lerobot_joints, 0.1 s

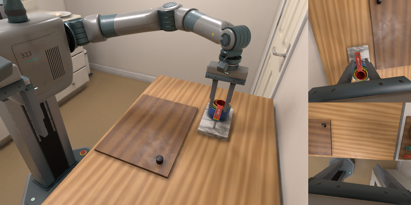R joints 123 60 -93 117 -64 105 -120, 468 -331 255, 0 0 -100, 0 -100 0, 128. L joints 103 27 -102 63 -77 90 -49, 757 233 113, 0 0 -100, -100 -9 0, 42. Torso joints 630. Camera 841 -433 568, -39 72 -58, 87 48 1
{"right_j1.pos": 122.8, "right_j2.pos": 60.1, "right_j3.pos": -92.8, "right_j4.pos": 116.7, "right_j5.pos": -63.6, "right_j6.pos": 104.9, "right_j7.pos": -120.2, "right_grip.pos": 100, "left_j1.pos": 103.1, "left_j2.pos": 26.6, "left_j3.pos": -102.0, "left_j4.pos": 63.3, "left_j5.pos": -77.0, "left_j6.pos": 89.7, "left_j7.pos": -49.5, "left_grip.pos": 33, "t1.pos": 629.6}

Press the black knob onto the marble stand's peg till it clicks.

{"right_j1.pos": 122.8, "right_j2.pos": 60.1, "right_j3.pos": -92.8, "right_j4.pos": 116.7, "right_j5.pos": -63.6, "right_j6.pos": 104.9, "right_j7.pos": -120.2, "right_grip.pos": 100, "left_j1.pos": 105.0, "left_j2.pos": 23.9, "left_j3.pos": -102.1, "left_j4.pos": 69.1, "left_j5.pos": -75.2, "left_j6.pos": 89.4, "left_j7.pos": -41.3, "left_grip.pos": 33, "t1.pos": 629.5}
